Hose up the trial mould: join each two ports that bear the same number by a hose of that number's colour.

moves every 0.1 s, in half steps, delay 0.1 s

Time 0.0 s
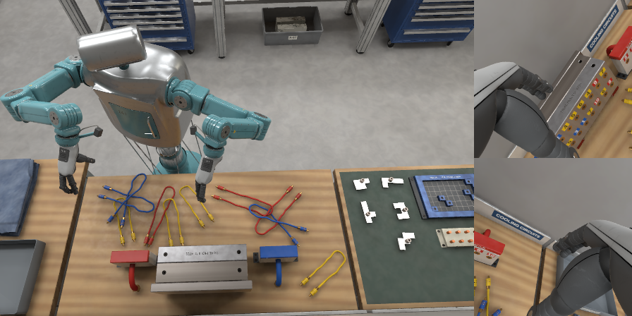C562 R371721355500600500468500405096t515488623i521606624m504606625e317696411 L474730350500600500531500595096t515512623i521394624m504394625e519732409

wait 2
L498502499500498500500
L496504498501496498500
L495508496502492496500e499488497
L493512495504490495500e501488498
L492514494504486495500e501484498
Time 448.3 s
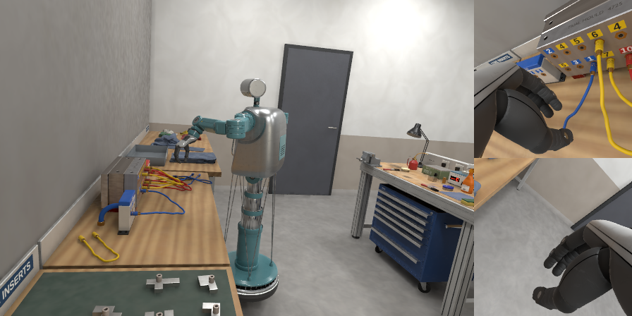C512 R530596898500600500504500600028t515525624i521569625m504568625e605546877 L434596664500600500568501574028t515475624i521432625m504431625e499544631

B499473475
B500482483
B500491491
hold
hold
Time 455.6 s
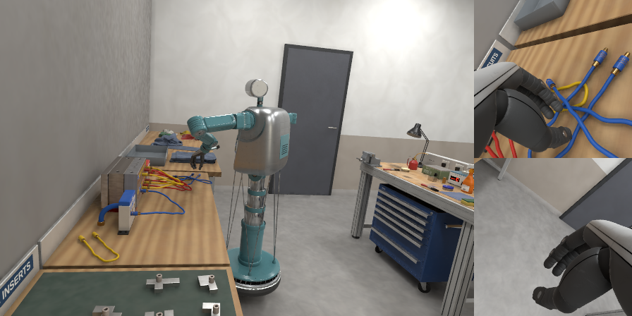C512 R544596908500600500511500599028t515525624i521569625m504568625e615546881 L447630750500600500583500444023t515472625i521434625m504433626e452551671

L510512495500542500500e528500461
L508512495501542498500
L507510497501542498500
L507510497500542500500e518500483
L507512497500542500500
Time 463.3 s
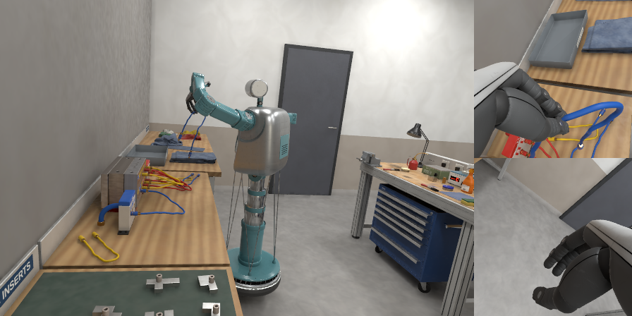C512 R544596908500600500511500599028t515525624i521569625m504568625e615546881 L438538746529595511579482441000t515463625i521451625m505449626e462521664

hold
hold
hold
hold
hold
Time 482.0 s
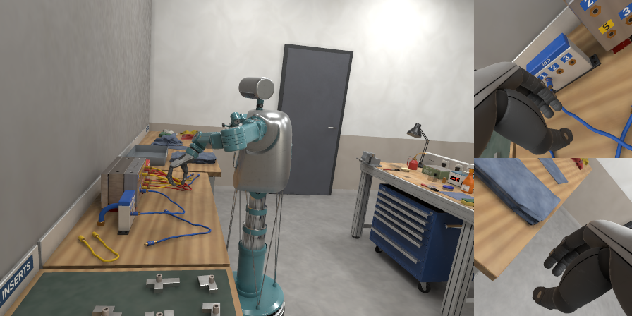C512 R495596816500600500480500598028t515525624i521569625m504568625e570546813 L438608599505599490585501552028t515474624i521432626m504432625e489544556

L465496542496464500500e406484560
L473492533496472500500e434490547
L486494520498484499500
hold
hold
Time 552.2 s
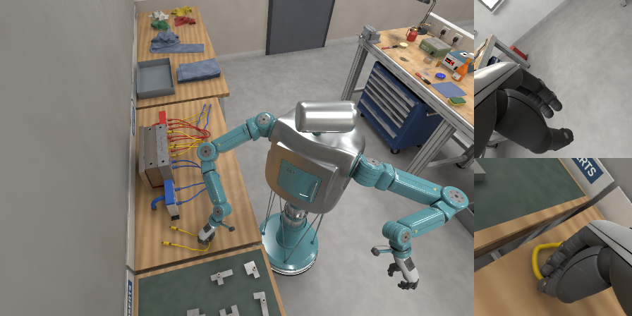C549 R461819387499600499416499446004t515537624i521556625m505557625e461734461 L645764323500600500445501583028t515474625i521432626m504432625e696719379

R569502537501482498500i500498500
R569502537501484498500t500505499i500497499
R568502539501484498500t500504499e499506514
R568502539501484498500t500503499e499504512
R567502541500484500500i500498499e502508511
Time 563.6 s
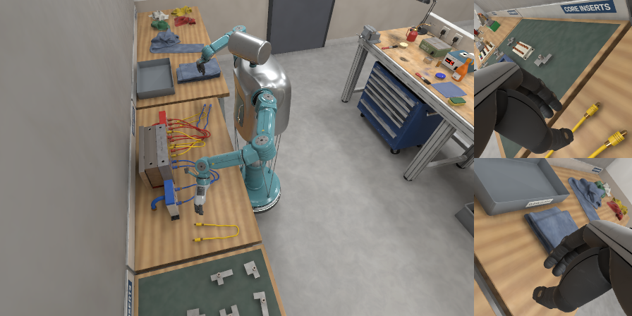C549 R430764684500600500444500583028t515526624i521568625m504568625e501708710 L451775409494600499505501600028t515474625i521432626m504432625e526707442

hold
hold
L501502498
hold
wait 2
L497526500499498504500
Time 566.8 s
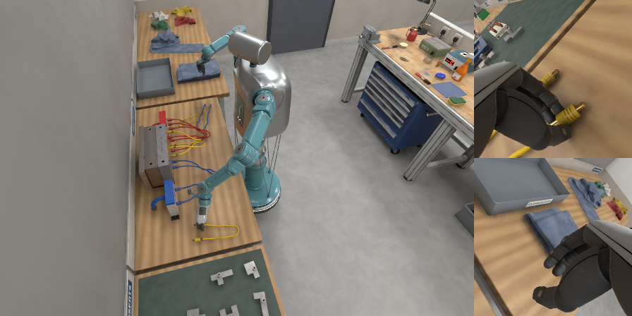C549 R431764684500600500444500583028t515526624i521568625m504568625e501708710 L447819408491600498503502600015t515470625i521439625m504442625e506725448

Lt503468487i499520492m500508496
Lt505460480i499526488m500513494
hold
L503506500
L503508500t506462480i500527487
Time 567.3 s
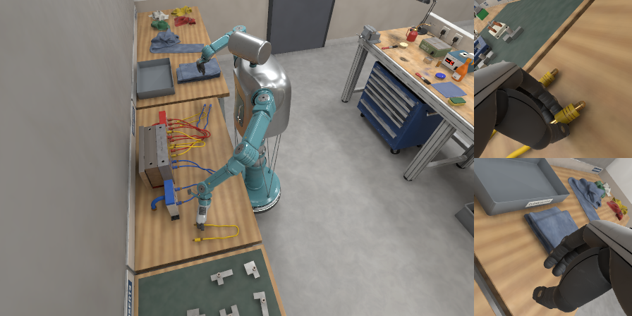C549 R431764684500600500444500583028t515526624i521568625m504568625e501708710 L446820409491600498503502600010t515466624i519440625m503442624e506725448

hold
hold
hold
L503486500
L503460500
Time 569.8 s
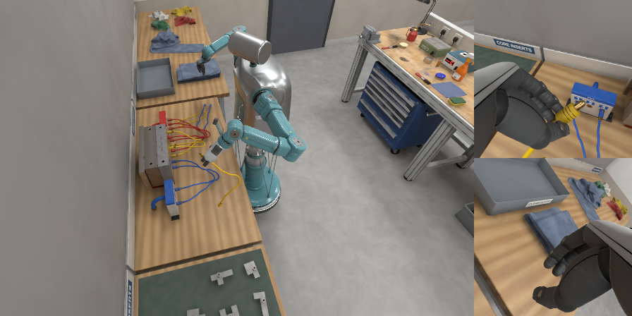C549 R431764684500600500444500583028t515526624i521568625m504568625e501709710 L461732449466583543554480582010t515466624i521440625m505442626e559716447

L482588529498494496500
L469586537494484491500
L454578553492474484500
L441570568490468480500
L435566574488462479500
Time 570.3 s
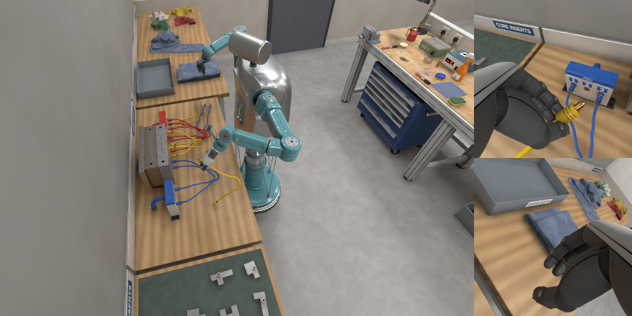C549 R431764684500600500444500583028t515526624i521568625m504568625e501709710 L452754461468589533538480590010t515466624i521440625m505442626e546710443

L432564574489460477500e309454495
L430564573490460476500e296462523
L430562573492460474500e303474551
L435566569495462476500
L440566563498466479500
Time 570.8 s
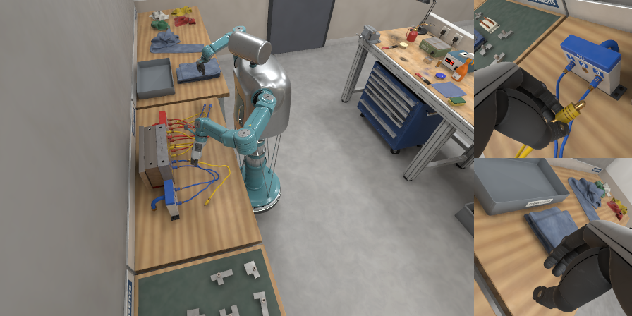C549 R430764684500600500444500583028t515526624i521568625m504568625e501709710 L435772479480597516499483599010t515466624i521440625m505442626e497703451

L454566546499474484500
L466562530500482490500
L476562517501488496500
L479564509501490498500
L483568503501492498500e474534526
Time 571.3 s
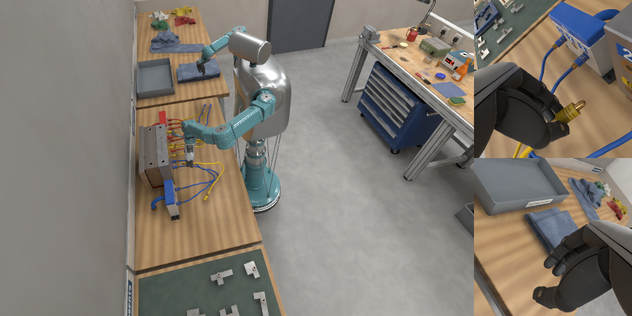C549 R431764684500600500444500583028t515526624i521568625m504568625e501709710 L426789486486598513481484597010t515466624i521440625m505442626e480712463

L486568499501494498500e477532525
L487562498500496500500
L490552497
L495530496499498502500
L498510499
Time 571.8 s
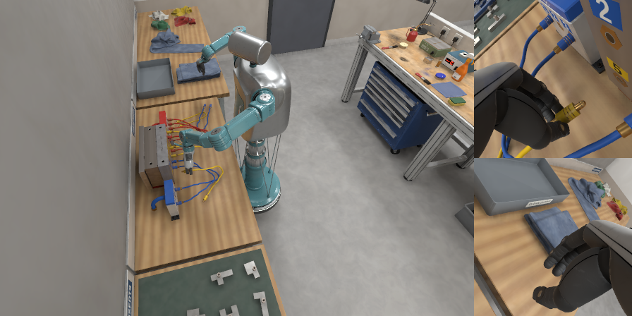C549 R430764684500600500444500583028t515526624i521568625m504568625e501709710 L423804486487598513477484596010t515466624i521440625m505442626e476720468

hold
hold
L480498498501498498500
L460496494501498496500
L453496493502498494500
L455496494501498496500
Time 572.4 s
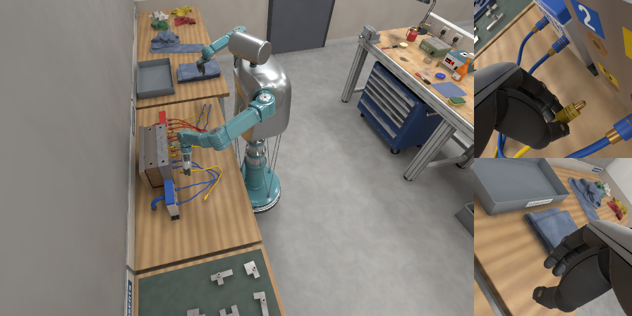C549 R431764684500600500444500583028t515526624i521568625m504568625e501709710 L418803485488598513475485596010t515466624i521440625m505442626e473721472

L465498494501498498500
L475498494
L481498496
L480498498499498502500
L480498498499496502500
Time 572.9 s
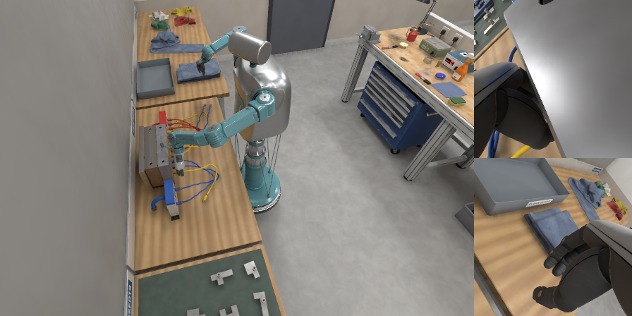C549 R431764684500600500444500583028t515526624i521568625m504568625e501709710 L410803484490599514474484595010t515466624i521440625m505442626e470722477

L480496500500496503500
L486498499
hold
L490498500499500502500
hold
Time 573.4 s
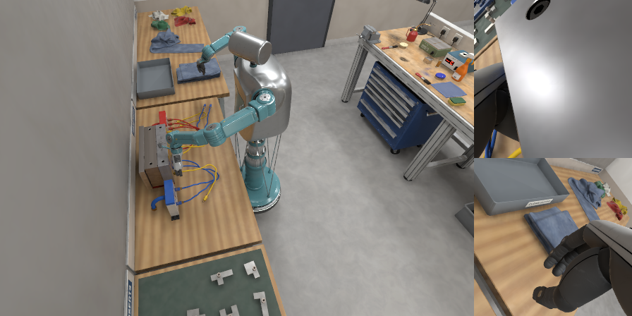C549 R431764684500600500444500583028t515526624i521568625m504568625e501709710 L408803484489599513471484594010t514465624i521440625m505441626e469723479

hold
Lt506462481i499528487
Lt505472488i499521492m500510495
Lt503491497i500506497m500500498
Lt502505500i501496499m500494499
Lt502508501i502495500m500493500
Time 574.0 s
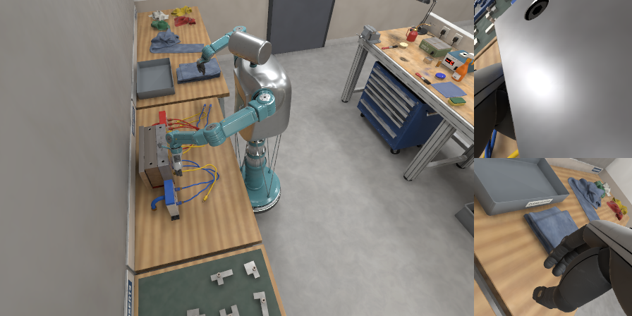C549 R431764684500600500444500583028t515526624i521568625m504568625e501709710 L408803484489599513471484594012t513465624i519438626m504440626e468723479

Lt502508501i502496500m500494500
Li501497500m500497500
Lt500501500i500499500
Li499500500m500501500
L508502499499504502500
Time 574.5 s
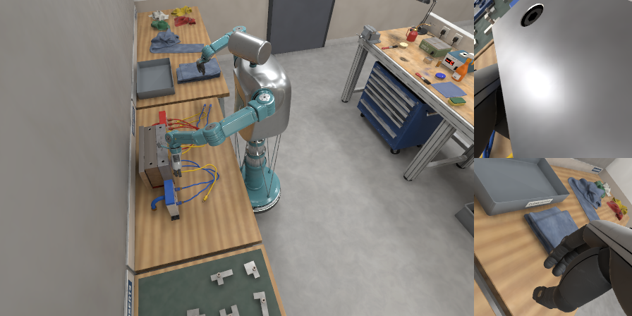C549 R431764684500600500444500583028t515526624i521568625m504568625e501709710 L407802484489598513471484595025t515473624i521433625m504433625e468723479

L520506497498506506500i500501500e513488475
L527506497497508508500
L526506499498508506500
L516504499
hold
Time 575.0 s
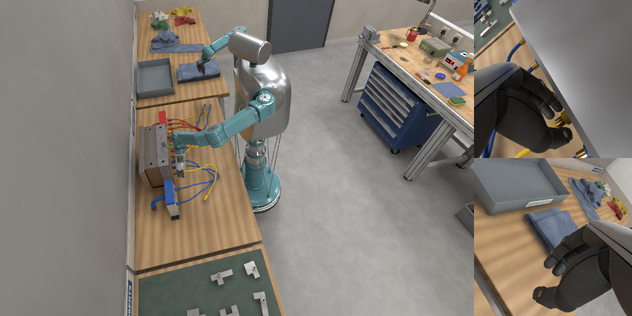C549 R431764684500600500444500583028t515526624i521568625m504568625e501709710 L412804483485598512478485596024t515473624i521434625m504434625e472721473

hold
Lt500498500i500503500m500503500
Lt500495500i500505500m500505500
Li500505500m500505500
Lt500496500i500505500m500505500
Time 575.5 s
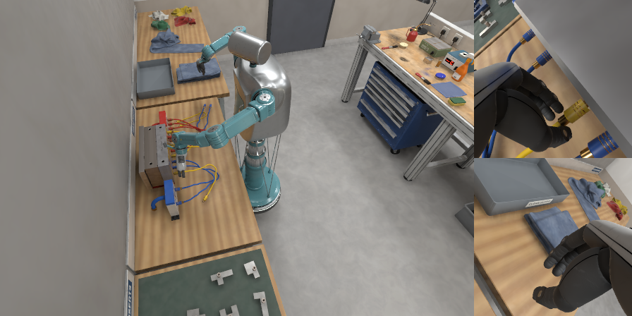C549 R431764684500600500444500583028t515526624i521568625m504568625e501709710 L412804483485598512478485596016t515469624i521438625m504438625e472721473

Lt500496500i500505500m500505500
Lt500501500i500505500m500505500
Li500506500m500505500
Li500506500m500505500
Li500501500m500505500
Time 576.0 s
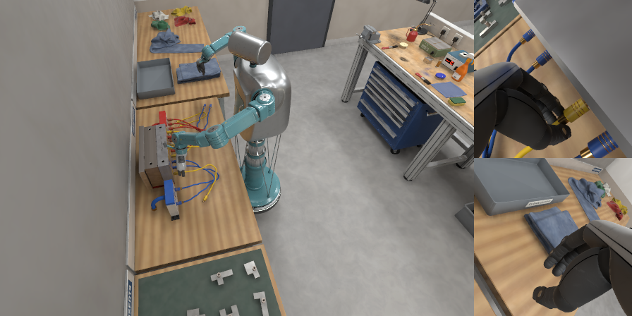C549 R431764684500600500444500583028t515526624i521568625m504568625e501709710 L412804483485598512478485596010t515470624i521444626m504446626e472721473

Lt501482495i499511495m500505497
Lt504465486i498522489m500510494
Lt506455475i497529483m501514491
hold
Lt507457476i497530483
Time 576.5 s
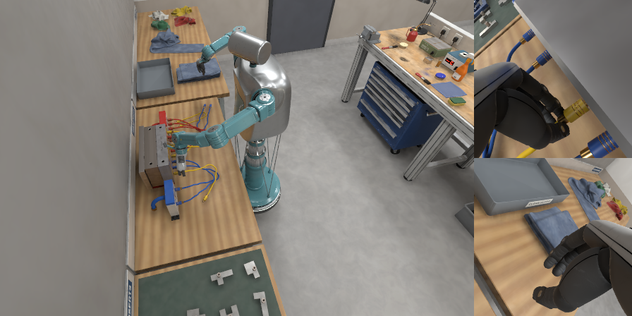C549 R431764684500600500444500583028t515526624i521568625m504568625e501709710 L412804483485598512478485596004t514465624i521446625m501448625e472721473

hold
Lt506462481i497527486m504513493
Lt505468486i497524489m504511495
Lt504475490i498519492m504509496
L498498499502500494500t504477492i498517493m503509496
L495496496503500490500
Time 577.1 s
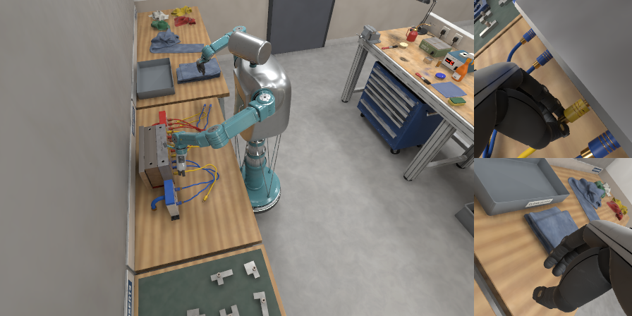C549 R431764684500600500444500583028t515526624i521568625m504568625e501709710 L412804483486598512478485596006t515467624i521446626m504447626e472721473

L491496496
L485494497502500501500t503473490i498519492m500510495
L480494498t504469487i498522490m500512494
L474492496t505465484i496525488m501513493
L467490498501500506500t506461481i494526487m502514492
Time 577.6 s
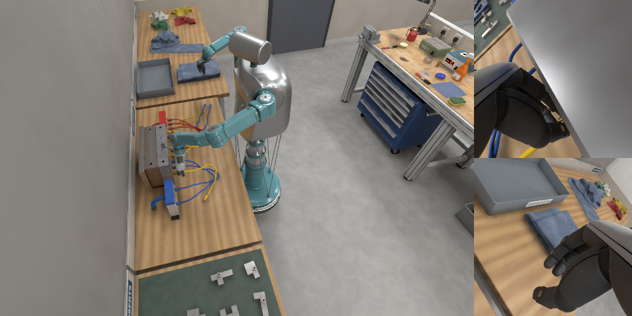C549 R431764684500600500444500583028t515526624i521568625m504568625e501709710 L412803483490599514477484596005t514467625i522446626m503447626e471721475

L467490498500500507500t507457477i496530484m503516491
L474494496t507454474i496533481m501517490
L478492496m502518490
L492498497500500503500t508454474
L507502497500500500500
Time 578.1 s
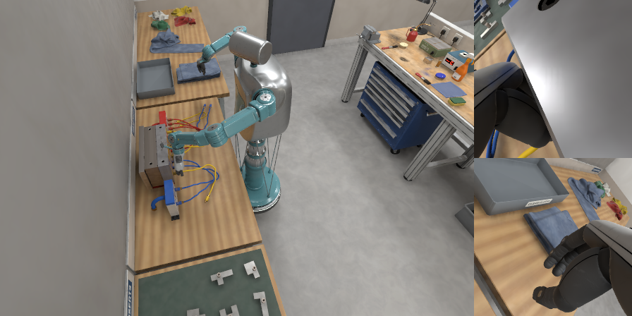C549 R431764684500600500444500583028t515526624i521568625m504568625e501709710 L410803483489598514477484596005t513466624i521446626m503447626e470722475

L508502499
hold
L504502501t507459479i496530484m503516491
Lt507461481i496529486m503515492
Lt507460481i496529485
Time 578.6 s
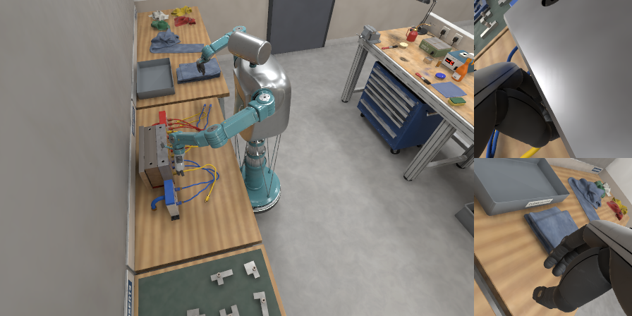C549 R430764684500600500444500583028t515526624i521568625m504568625e501709710 L411803483489598514477484596004t513466625i522446627m502448626e471721474

L503502500t505470488i497520491m503508495
L503496500t503491497i499501498m502496498
L509476501498500499500t502507500i500486500m503485500
L515452503496500499500t502509500i500483500m501484499
L525430506493500500500t501511500i499485498m501487500e510452480
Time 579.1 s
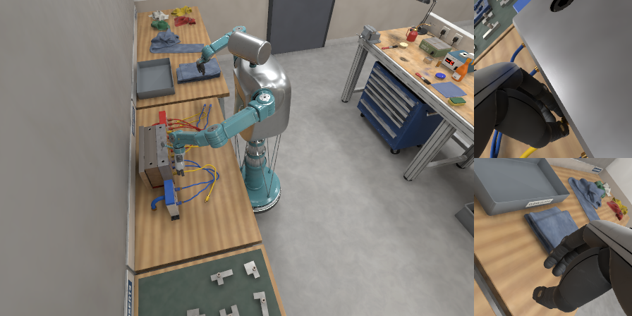C549 R430764684500600500444500583028t515526624i521568625m504568625e501709710 L412798483489599512477486596018t515469624i522437626m504436625e472719472

L535420510490500497500t500506500i499494499m500495500e512444479
L544408514485500494500t500502500i499500499e513442482
L552404517482500494500m500501500e513444485
L548426515486500495500t500499500
L541456512492500497500i500501500
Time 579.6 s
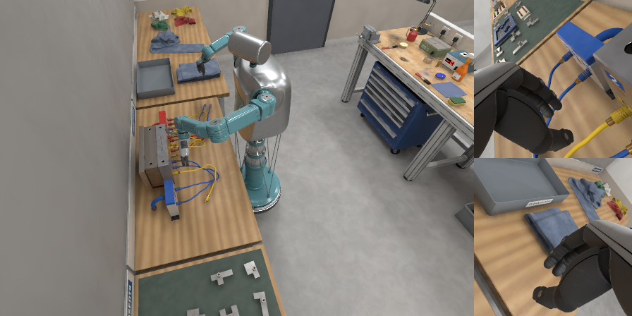C549 R431764684500600500444500583028t515526624i521568625m504568625e501709710 L424776486491600500477498597029t515475624i521431625m504431625e475705468

L525482506497500498500
hold
hold
hold
hold
B500500499
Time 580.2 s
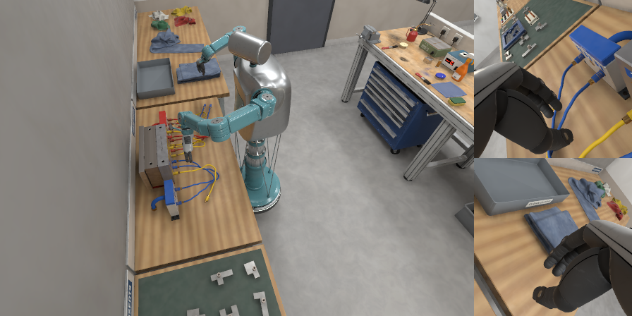C549 R431764684500600500444500583028t515526624i521568625m504568625e501709710 L427774487492600498477500597028t515475624i521432625m504431625e476704467

B496497491
B489491476
B481485459
B474480445
B470477437
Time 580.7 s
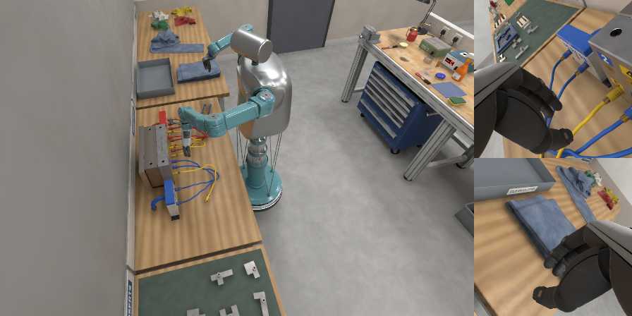C549 R449764701500600500453500588028t515526624i521568625m504568625e522709719 L423774506492600499488500599028t515475624i521432625m504431625e470704481

B469476434
B470477436
B474480444
B480484456
B487490471
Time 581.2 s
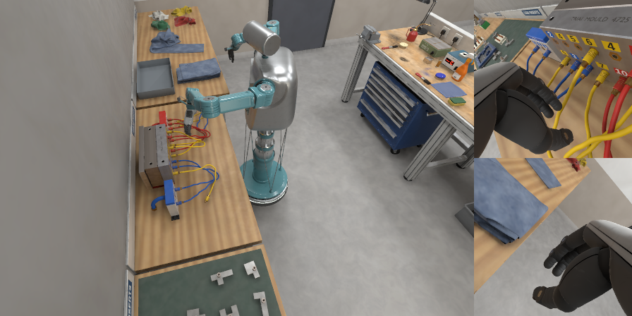C549 R491764730500600500474500597028t515526624i521568625m504568625e566709731 L423774545492600501510500599028t515475624i521432625m504431625e462704510

hold
hold
hold
hold
hold
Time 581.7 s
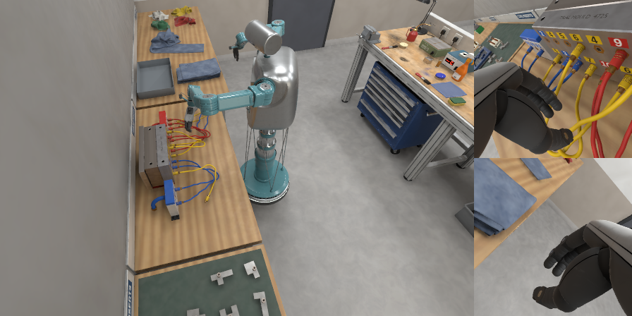C549 R494764731500600500476500597028t515526624i521568625m504568625e570709731 L422774548492600501512500599028t515475624i521432625m504431625e462704513

hold
hold
hold
L510500473500488500500
L521500444500476500500
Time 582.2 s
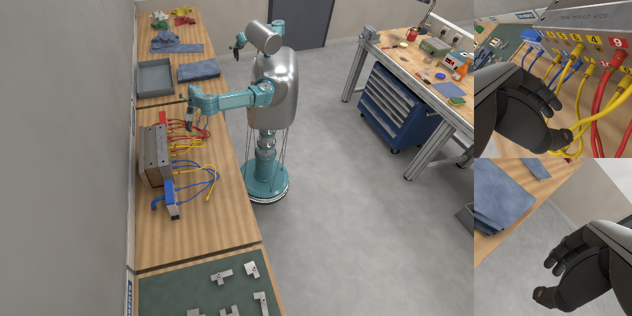C549 R494764732500600500476500597028t515526624i521568625m504568625e570709732 L423774546492600501509500600028t515475624i521432625m504431625e462704511

L530502413500466500500
L536502395500458500500
L540502386498454499500e545502427
L539502385498452499500e549500432
L539502385498452499500e555500434
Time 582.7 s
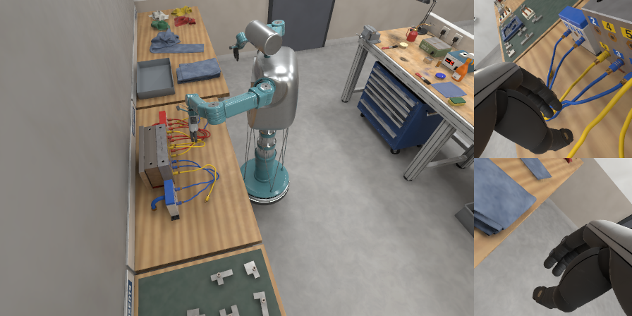C549 R494764732500600500476500597028t515526624i521568625m504568625e570709732 L432774519492600498472500596028t515475624i521432625m504431625e473705493

L539500385498452499500
L540502386498454499500
L540502386498454499500
L537502386498452499500
L537502386498452499500
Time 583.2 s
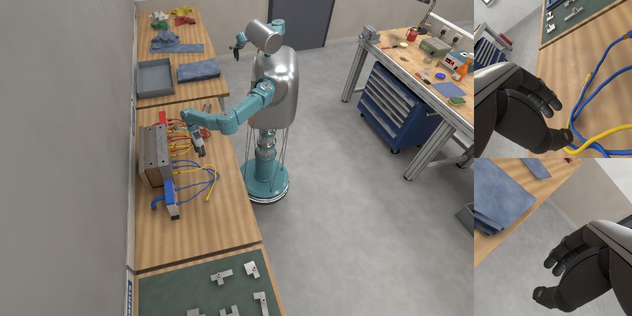C549 R494764732500600500476500597028t515526624i521568625m504568625e570708732 L443775489495600495434501575028t515475624i521432625m504431625e488707479

L537502391498456499500
L535500397500460500500
L532500407500462500500
L528502417498466499500
L522502432498472499500
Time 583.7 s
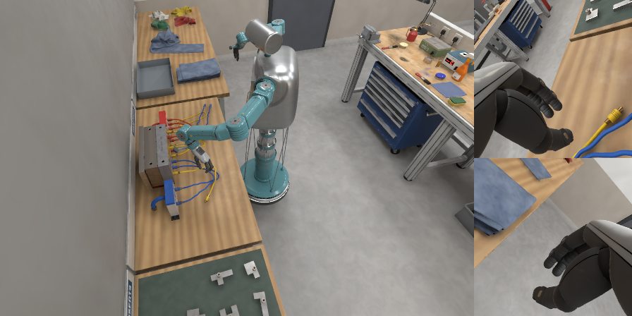C549 R494764732500600500476500597028t515526624i521568625m504568625e570708732 L452775463498600493411501546028t515475624i521432625m504431625e498709473

L517500448498478499500
L511500471
L503500490499496502500
hold
hold
